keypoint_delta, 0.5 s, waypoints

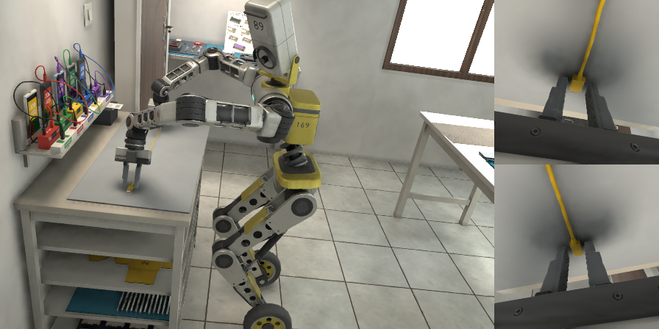R -290 767 1861, 0 91 42, -100 0 1, 22. L -297 767 1283, -1 91 -42, 100 0 -1, 26. Base. Camera 792, 6 45 89, 99 -13 0

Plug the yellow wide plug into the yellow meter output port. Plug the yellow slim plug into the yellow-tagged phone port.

R499504500480500500524501499 L500505500475500500526500499 B500500500
